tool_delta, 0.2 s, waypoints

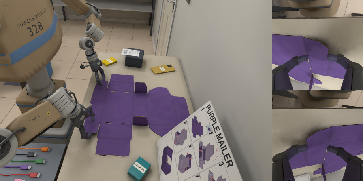R -152 680 515, 35 91 21, 2 -23 97, 49, tips 0 -33 131, 0 33 131. L -146 682 827, 34 92 -22, 2 23 97, 49, tips 0 33 131, 0 -32 131. Base. Camera 702, 4 66 75, 100 -6 0

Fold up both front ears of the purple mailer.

R497508493495501502500t500500500i500500500 L497492493505500498501t500500500i500500500
